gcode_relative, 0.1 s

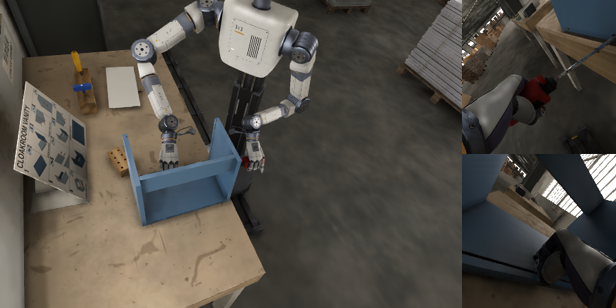R 628 -36 875, 38 27 -88, 72 51 47, 0, tips 21 44 80, 17 48 124, 6 43 74, -10 40 66, -22 39 60. L 362 218 816, 11 5 -99, -71 -70 -12, 2, tips 14 -36 122, 22 -58 124, 5 -47 121, -13 -50 120, -29 -100 105. Base. Camera 1216 333 1888, -63 -16 -76, -43 89 16

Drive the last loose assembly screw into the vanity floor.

T2 G91 G1 X0.0 Y0.0 Z0.0 A0.0 B0.0 C0.0 S0.0
